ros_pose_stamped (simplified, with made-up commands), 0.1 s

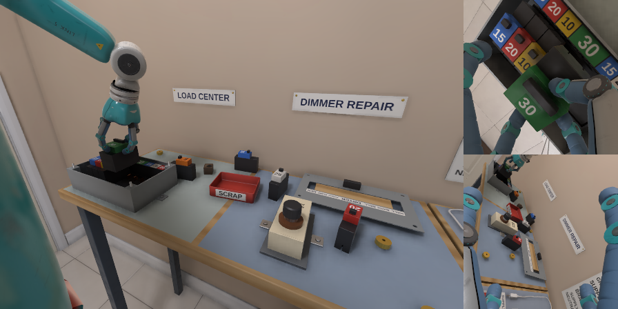R 402 -236 1166, 3 100 -7, 100 -3 4, 126, tips 0 -73 123, 72 0 123, 0 72 123, -72 0 123. L 250 640 978, -20 32 -93, 93 37 -7, 33, tips 0 19 121, 64 0 123, 0 -28 124, -28 0 123. Base. Head 48 22. Camera 138 69 1151, 62 69 -37, 74 -67 0
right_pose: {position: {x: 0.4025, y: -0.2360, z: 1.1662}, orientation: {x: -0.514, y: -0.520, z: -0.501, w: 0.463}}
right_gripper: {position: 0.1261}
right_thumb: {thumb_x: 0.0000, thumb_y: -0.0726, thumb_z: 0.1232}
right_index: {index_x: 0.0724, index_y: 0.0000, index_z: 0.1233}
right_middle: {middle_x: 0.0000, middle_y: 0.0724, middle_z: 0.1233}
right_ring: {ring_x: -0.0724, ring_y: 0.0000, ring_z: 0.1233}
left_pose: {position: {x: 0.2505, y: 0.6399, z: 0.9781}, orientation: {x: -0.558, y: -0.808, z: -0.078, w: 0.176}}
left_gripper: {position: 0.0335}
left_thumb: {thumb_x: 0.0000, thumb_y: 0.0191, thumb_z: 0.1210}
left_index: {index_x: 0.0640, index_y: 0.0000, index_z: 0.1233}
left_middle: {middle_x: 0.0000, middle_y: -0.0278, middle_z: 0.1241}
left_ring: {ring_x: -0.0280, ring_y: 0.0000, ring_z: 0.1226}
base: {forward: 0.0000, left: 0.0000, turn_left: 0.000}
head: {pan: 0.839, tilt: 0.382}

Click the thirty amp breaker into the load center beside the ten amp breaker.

right_pose: {position: {x: 0.4020, y: -0.2361, z: 1.1663}, orientation: {x: -0.514, y: -0.521, z: -0.501, w: 0.463}}
left_pose: {position: {x: 0.2508, y: 0.6412, z: 0.9537}, orientation: {x: -0.560, y: -0.807, z: -0.072, w: 0.175}}
left_gripper: {position: 0.0186}
left_thumb: {thumb_x: 0.0000, thumb_y: -0.0070, thumb_z: 0.1037}
left_index: {index_x: 0.0644, index_y: 0.0000, index_z: 0.1232}
left_middle: {middle_x: 0.0000, middle_y: -0.0008, middle_z: 0.1117}
left_ring: {ring_x: -0.0001, ring_y: -0.0010, ring_z: 0.1096}
